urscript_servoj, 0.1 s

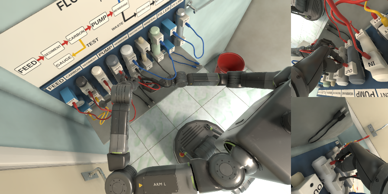R joints 33 6 -52 82 -144 19 61, 553 141 142, 94 33 9, -27 87 -41, 0, tips 15 36 124, 24 51 126, 6 50 126, -10 40 66, -22 39 59. L joints 75 59 -64 105 -100 64 33, 560 233 305, 91 -35 -24, 32 18 93, 0, tips 12 -43 124, 24 -53 126, 6 -62 125, -10 -40 64, -21 -39 58. Torso joints 378. Base. Camera 151 337 972, 35 -16 -92, -64 -76 -11
servoj([0.5790, 0.0970, -0.9133, 1.4371, -2.5209, 0.3366, 1.0616]) # right
rq_move(255) # right
set_thumb([0.015, 0.036, 0.124]) # right
set_index([0.024, 0.051, 0.126]) # right
set_middle([0.006, 0.050, 0.126]) # right
set_ring([-0.010, 0.040, 0.066]) # right
set_little([-0.022, 0.039, 0.059]) # right
servoj([1.3028, 1.0241, -1.1114, 1.8379, -1.7519, 1.1176, 0.5844]) # left
rq_move(255) # left
set_thumb([0.012, -0.043, 0.124]) # left
set_index([0.024, -0.053, 0.126]) # left
set_middle([0.006, -0.062, 0.125]) # left
set_ring([-0.010, -0.040, 0.064]) # left
set_little([-0.021, -0.039, 0.058]) # left
set_torso([0.378])
set_base([0.000, 0.000, 0.0000])

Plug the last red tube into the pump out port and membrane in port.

servoj([0.5971, 0.1019, -0.9252, 1.4161, -2.4987, 0.3219, 1.0566]) # right
set_thumb([0.015, 0.043, 0.122]) # right
set_index([0.022, 0.046, 0.124]) # right
set_middle([0.006, 0.047, 0.123]) # right
set_ring([-0.010, 0.040, 0.064]) # right
set_little([-0.021, 0.040, 0.058]) # right
servoj([1.3030, 1.0149, -1.1133, 1.8240, -1.7555, 1.1148, 0.5797]) # left
set_thumb([0.015, -0.049, 0.122]) # left
set_index([0.022, -0.046, 0.125]) # left
set_middle([0.006, -0.060, 0.124]) # left
set_little([-0.022, -0.040, 0.057]) # left
set_base([0.000, 0.000, -0.0003])
